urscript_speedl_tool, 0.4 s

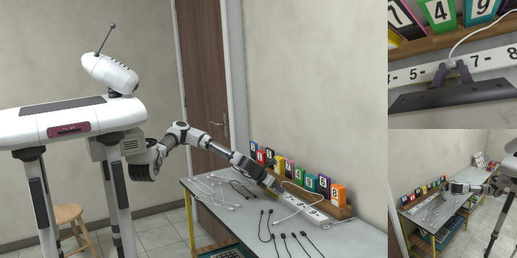R 324 769 1691, 67 69 27, 36 1 -93, 30. Base. Camera 822, -2 26 97, 100 10 0

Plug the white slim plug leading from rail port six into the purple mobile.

speedl(in_tool([0.001, 0.001, -0.097, -0.01, -0.02, -0.01]), a=5)
rq_move(186)
set_base([0.000, 0.000, 0.000])
